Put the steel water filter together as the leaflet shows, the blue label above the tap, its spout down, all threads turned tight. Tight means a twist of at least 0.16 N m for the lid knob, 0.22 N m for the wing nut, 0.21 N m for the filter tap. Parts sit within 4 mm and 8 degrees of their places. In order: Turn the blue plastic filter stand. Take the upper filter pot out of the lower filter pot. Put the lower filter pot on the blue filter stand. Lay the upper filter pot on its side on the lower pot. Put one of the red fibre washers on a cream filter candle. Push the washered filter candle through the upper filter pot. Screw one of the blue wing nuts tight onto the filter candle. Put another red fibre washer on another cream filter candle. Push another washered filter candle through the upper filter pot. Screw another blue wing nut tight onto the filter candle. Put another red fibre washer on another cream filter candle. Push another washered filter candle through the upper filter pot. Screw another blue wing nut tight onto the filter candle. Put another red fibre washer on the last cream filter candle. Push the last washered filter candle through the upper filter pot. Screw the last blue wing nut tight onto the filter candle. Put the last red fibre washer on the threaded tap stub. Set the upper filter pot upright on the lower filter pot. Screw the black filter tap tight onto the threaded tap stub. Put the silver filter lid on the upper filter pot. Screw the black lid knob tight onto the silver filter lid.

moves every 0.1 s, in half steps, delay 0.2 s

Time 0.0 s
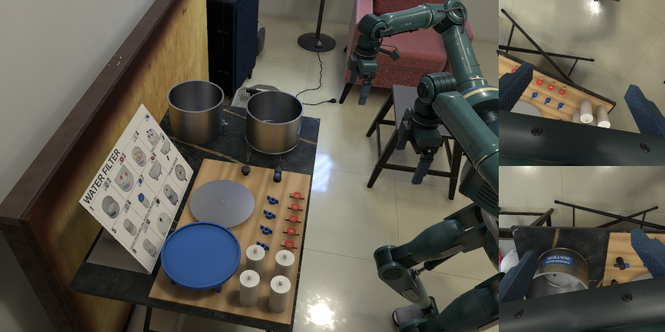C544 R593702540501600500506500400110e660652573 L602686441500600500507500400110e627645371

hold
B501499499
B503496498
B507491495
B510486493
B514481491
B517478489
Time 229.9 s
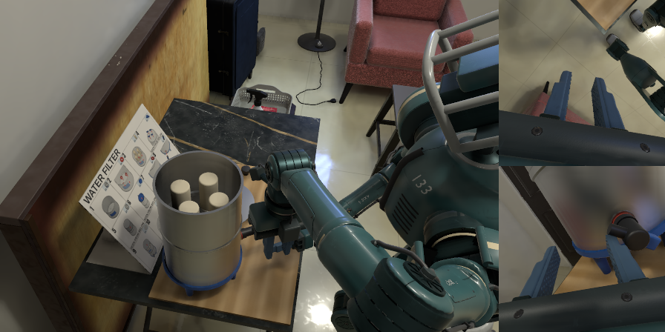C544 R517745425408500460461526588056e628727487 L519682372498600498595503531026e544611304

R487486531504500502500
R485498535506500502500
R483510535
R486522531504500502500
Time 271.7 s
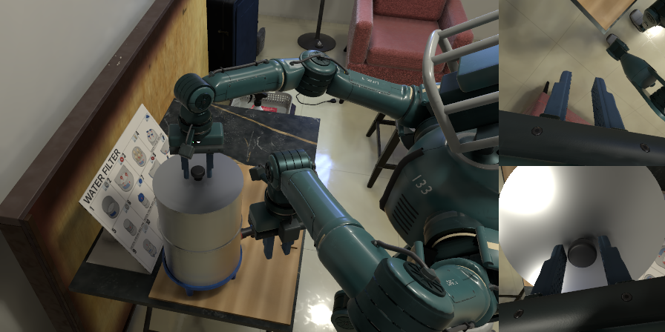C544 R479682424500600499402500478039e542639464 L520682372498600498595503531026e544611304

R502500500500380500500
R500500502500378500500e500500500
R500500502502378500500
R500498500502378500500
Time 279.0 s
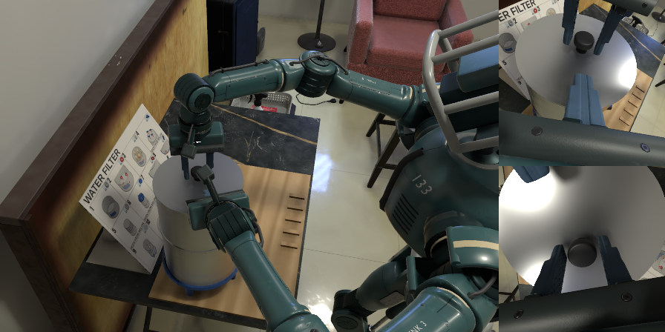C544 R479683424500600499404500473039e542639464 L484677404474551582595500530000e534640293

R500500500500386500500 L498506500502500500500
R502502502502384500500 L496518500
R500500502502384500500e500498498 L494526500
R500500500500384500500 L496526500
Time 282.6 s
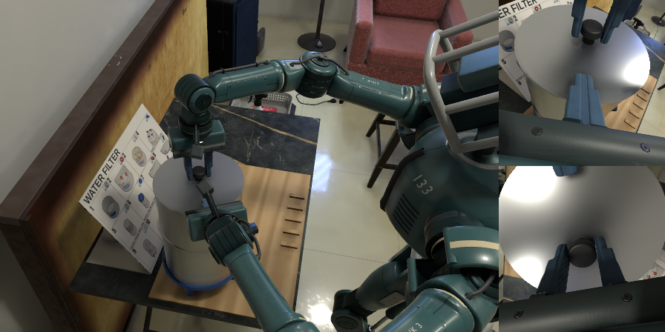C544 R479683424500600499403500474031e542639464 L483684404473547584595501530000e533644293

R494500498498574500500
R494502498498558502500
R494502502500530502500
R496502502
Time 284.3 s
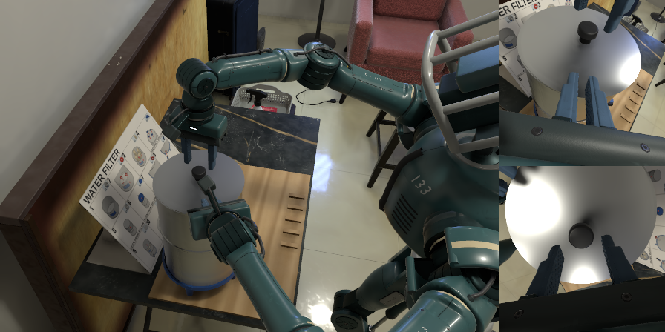C544 R481675427499600499405499533046e544634467 L487679399475550583596500529015e537642289

R579510595e561502615 L552494422
R579508595e568502604 L553494420500500500521
R579508593e573508594 L553496420
R579510595500500498504e577514586 L541496439
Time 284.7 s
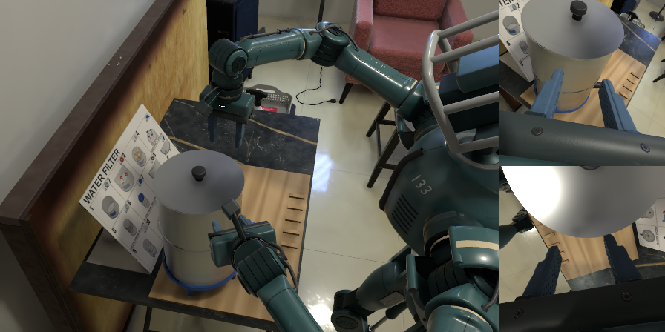C544 R496674446498600499405499533051e554633492 L497677383474549583595500530044e553648275

R577510594 L522498472500502500500
R577510594
R577510596
R577508594500500498504
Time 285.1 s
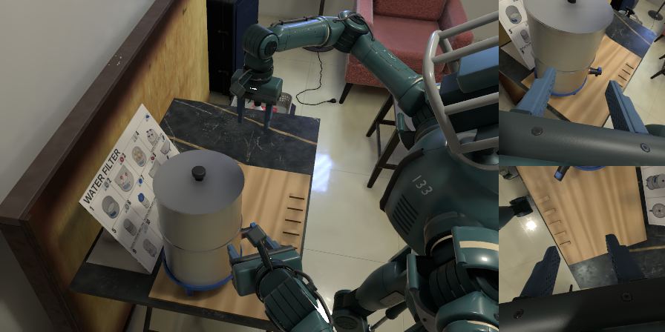C544 R512676465498600499405499533055e571636512 L506676371474549583595500530060e568655267

R577508592
R560506573
R531504537
R507502509 L498502498
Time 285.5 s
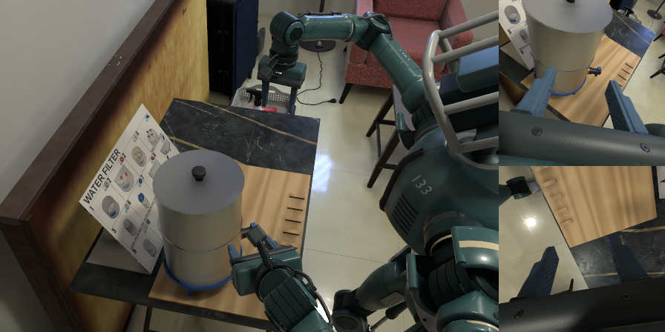C544 R528677485499600499405499533059e590642524 L506676371474549583596500530060e567655267

L498502498
hold
hold
hold
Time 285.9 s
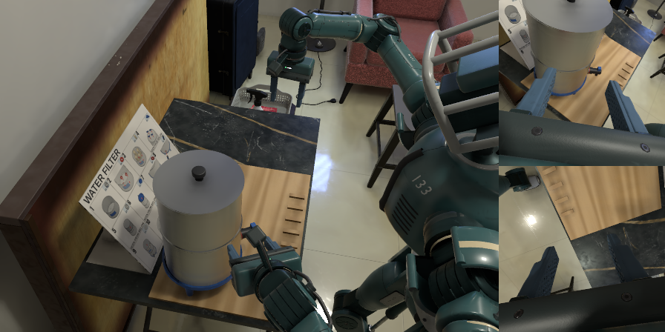C544 R532678490499600499405500533059e595644526 L506676371474549583596500530060e567655267

hold
hold
hold
hold
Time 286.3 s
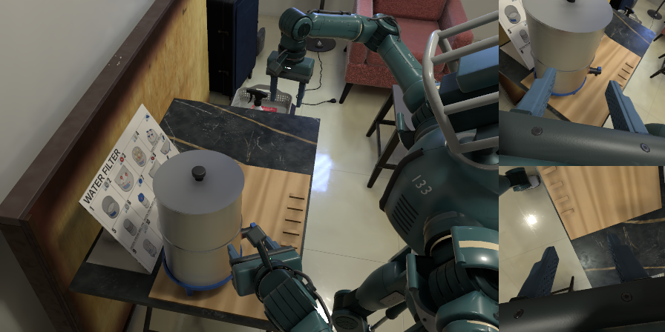C544 R532678490499600499405500533059e595644526 L506676371474549583596500530060e567655267

hold
hold
hold
hold
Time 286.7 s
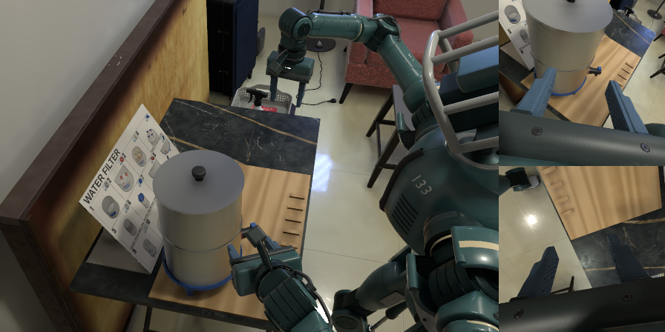C544 R532678490499600499405500533059e595644526 L506676371474549583596500530060e567655267

done
